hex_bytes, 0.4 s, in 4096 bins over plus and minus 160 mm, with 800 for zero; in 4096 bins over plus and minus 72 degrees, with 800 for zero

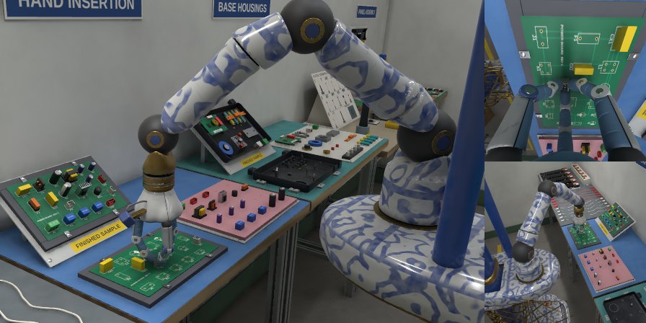R -139 491 864, 0 100 0, -51 0 86, 8, tips 0 -12 147, 11 7 147, -10 6 146. Base. Camera 510, 2 31 95, 100 -5 0

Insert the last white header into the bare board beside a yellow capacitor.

8027FF81D800800800FFF8007D181A83683B8277F281A811800800800
